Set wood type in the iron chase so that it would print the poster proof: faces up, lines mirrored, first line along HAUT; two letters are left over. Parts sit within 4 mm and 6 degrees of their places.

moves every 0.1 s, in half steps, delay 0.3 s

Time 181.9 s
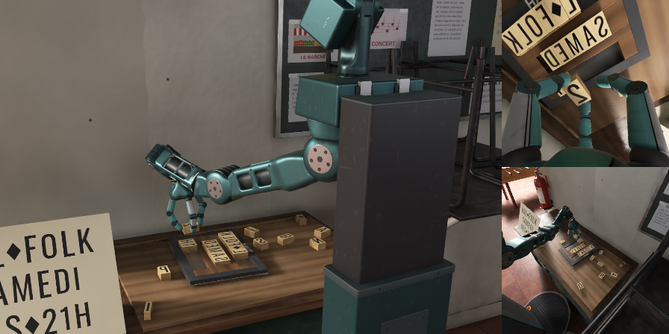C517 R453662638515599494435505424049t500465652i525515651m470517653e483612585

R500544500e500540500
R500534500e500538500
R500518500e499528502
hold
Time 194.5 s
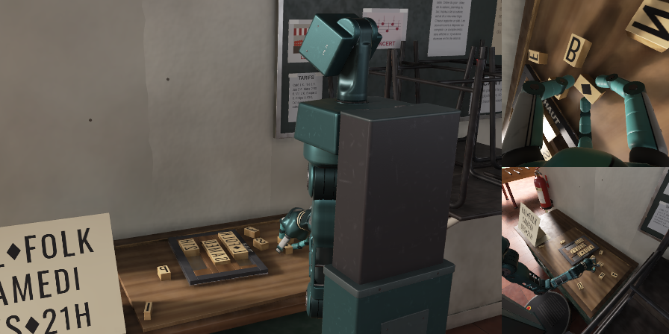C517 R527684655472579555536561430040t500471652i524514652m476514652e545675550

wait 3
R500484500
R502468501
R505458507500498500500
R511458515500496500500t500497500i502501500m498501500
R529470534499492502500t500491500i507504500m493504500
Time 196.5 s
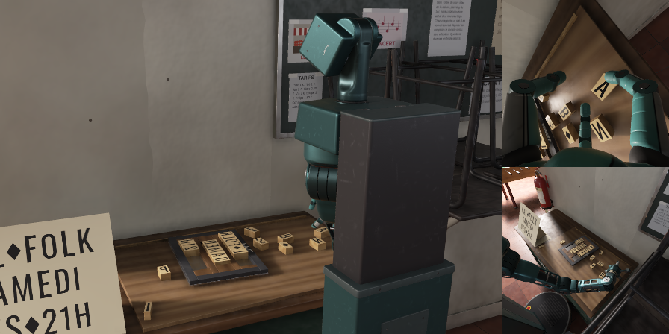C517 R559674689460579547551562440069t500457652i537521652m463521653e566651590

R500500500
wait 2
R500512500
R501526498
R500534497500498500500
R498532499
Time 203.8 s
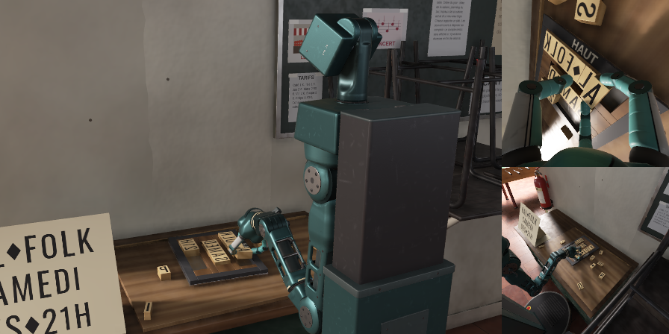C517 R493676633470578555520562424051t500469652i531518652m470518652e541676538

R499502502503500490500
R494504501504500485500
R494508501506500484500
R494508501503500490500
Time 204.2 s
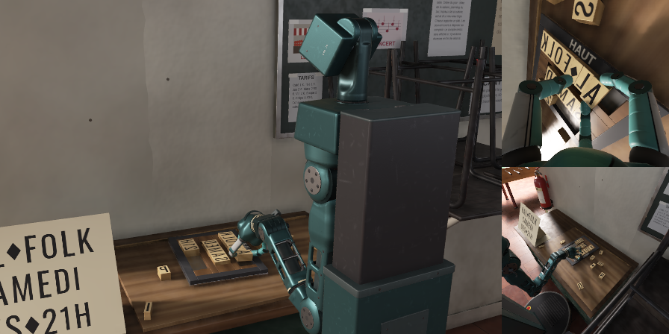C517 R493678633472578556521562425051t500469652i531518652m470518652e542676537

R496506502
R497504503
R499504504
Rt500498500i497498499m503499499
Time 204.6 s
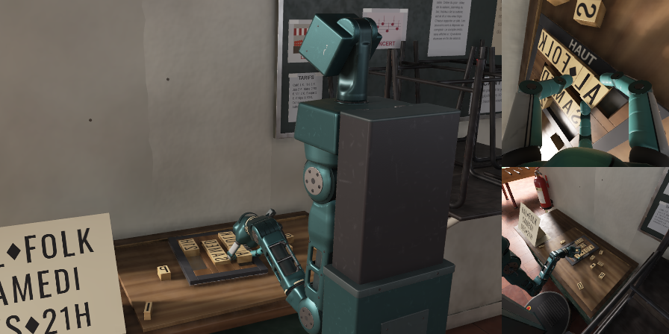C517 R492679633478578558527562426051t500469652i531518652m470517652e541676538

Rt500495501i501500500m499500500
R499502502t500494501i502501500m497502500
Ri502501500
Rt500497500m497502500
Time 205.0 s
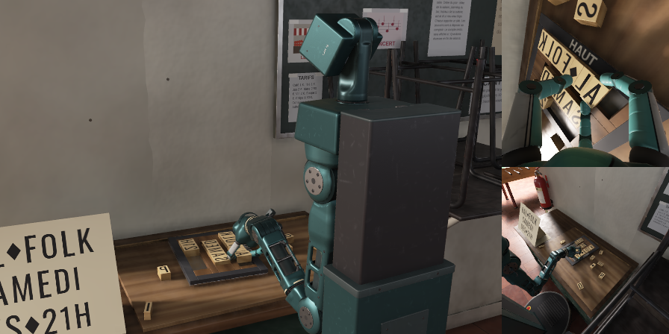C517 R492680634478578558527562426052t500468652i531518652m470517652e541676538

hold
Rm497502501
Rm496502501
hold
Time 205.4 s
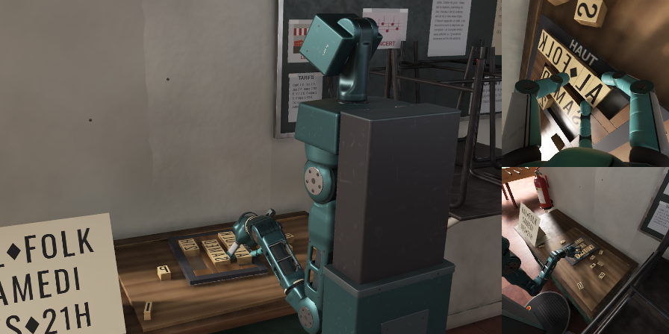C517 R492680634478578558527562426058t500462653i533519652m469518652e541676538

hold
R500490500
R502478501m496502501
R509474508497510500500m498501500
R521478515490522502500t500497500i503501500m498501500
R541484526483542504500t500496500i504502500m498501499
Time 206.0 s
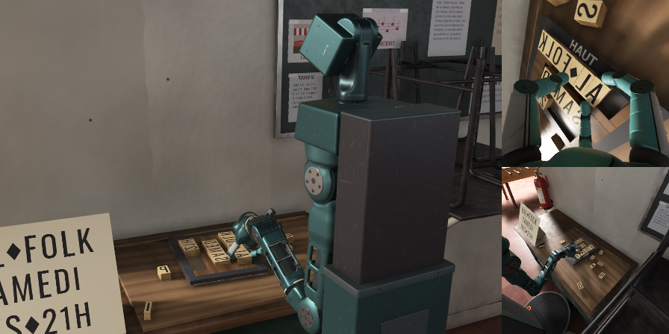C517 R492679634478578558527562426060t500462653i533519652m467519653e540676539

R560494537476562506500t500496500
R572498547472582508500
R582500555474594507500
R584500555478598505500
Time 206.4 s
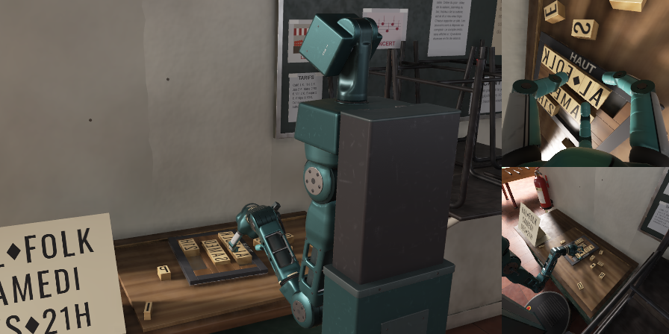C517 R497674637487582556512557419065t500460653i535520652m464521653e536675545

R584502555480598502500
R575500547486588498500
R563500540491574495500
R545500527494550495500
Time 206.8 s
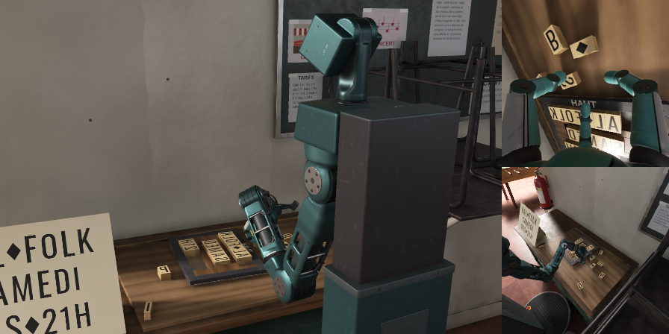C517 R515675648513591539454540421069t500457653i537521652m463521652e526668565

R527498515497530497500
R510498506498514499500
R503500503
hold
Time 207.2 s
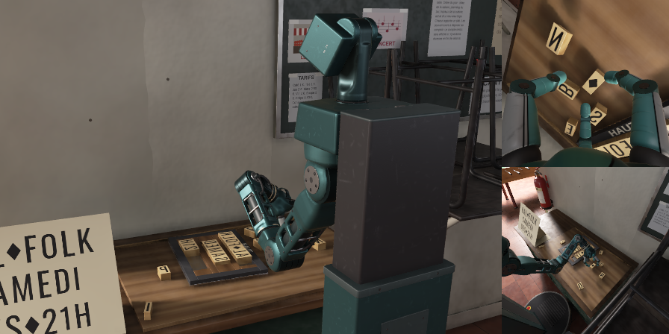C517 R529675656530593519420536453069t500457653i537521652m463521652e521657583

hold
hold
R500512500
R500526500
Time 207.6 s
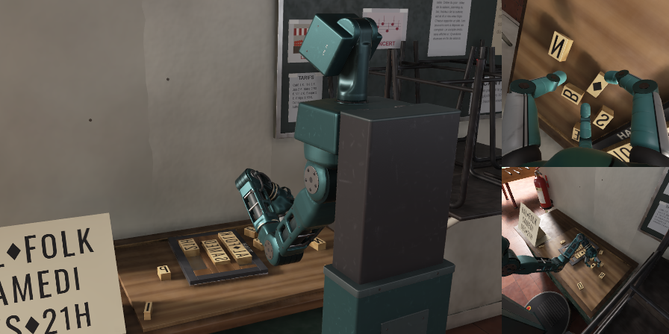C517 R530675657532593516417536457069t500457653i537521652m463521652e521655585

R501534498
R501532498
R500524500
R500516500t500503500i498499500m502499500
